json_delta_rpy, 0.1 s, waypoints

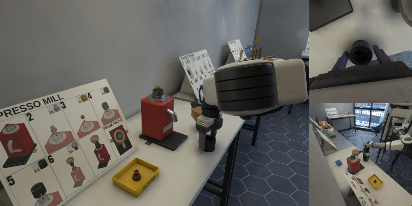R 635 -114 26, 0 0 -100, -30 -95 0, 76. Camera 524 583 471, 41 -83 -38, -90 -44 -1

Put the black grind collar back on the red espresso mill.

{"arm": {"position": {"x": -0.6, "y": 0.3, "z": -2.4}, "rotation": {"roll": 0.0, "pitch": -0.3, "yaw": -0.1}}}
